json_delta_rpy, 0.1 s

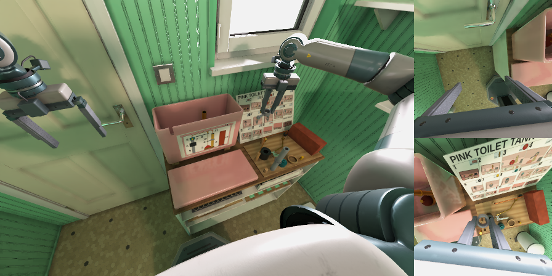R 535 -481 1069, 1 0 -100, -40 -92 -1, 36. L 553 261 1136, 0 0 -100, 0 -100 0, 128. Base. Head -20 48. Camera 129 -29 1470, 63 -23 -75, -34 -94 0

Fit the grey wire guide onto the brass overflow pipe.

{"right": {"position": {"x": 12.5, "y": 21.6, "z": 11.8}, "rotation": {"roll": 0.3, "pitch": -0.1, "yaw": 2.0}, "grip": 0.21}}
